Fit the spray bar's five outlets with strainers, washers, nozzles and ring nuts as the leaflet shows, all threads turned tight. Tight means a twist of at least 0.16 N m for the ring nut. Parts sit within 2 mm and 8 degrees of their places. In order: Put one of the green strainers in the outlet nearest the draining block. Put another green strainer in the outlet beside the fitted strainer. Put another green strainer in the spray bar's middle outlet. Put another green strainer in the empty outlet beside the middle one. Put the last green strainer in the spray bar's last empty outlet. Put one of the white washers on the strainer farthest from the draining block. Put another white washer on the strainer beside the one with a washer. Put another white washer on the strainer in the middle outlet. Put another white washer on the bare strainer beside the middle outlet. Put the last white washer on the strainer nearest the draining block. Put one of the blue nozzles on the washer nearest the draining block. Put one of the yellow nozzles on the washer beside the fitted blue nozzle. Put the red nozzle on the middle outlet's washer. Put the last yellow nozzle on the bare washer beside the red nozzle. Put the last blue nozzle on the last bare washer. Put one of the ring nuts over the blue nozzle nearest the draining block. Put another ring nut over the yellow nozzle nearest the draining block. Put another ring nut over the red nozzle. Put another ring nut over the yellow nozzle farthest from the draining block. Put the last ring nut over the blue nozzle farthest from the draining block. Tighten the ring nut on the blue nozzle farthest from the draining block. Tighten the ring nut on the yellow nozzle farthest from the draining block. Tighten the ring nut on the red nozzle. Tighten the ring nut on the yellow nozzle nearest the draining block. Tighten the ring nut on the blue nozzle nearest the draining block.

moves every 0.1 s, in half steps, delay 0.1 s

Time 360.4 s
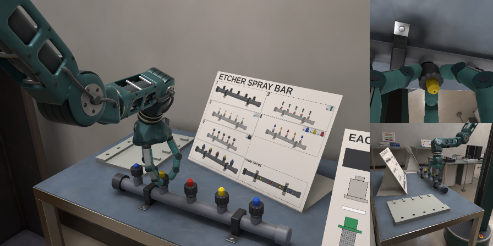C522 R479621454513597479556475421025t500478652i518510652m482510652e451548395

R502500502503612497500
R500498502503570497500
R498498502502526498500
hold
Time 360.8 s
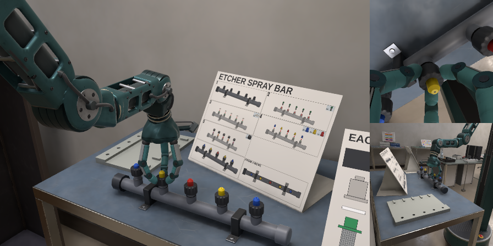C522 R479621454496597476487476404025t500478652i518510652m482510652e450549393

hold
R498498502500498498500t500515494i482490490m519488489
R498498500500488498500t500505498i493496497m507496497
R496498501500448498500t500499500i501500500m499500500
